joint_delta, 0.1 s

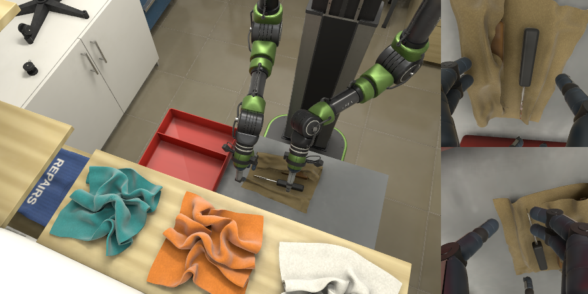R joints -10 -6 91 -9 -47 -156, 486 -146 75, 0 11 -99, -99 13 1, 38, tips 0 -28 146, 12 27 147, -12 27 147. L joints -38 -4 89 -31 -57 -128, 431 8 72, 1 0 -100, 100 5 1, 103, tips 0 61 146, 12 -59 147, -12 -59 147. Torso joints 796. Base. Camera 951 33 1183, -42 -24 -88, -38 92 -8

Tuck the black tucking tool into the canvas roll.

R500500500500500500501t500500500i500500500m500500500 L497497504499497502512t500506500i500494499m500494499 B500500500
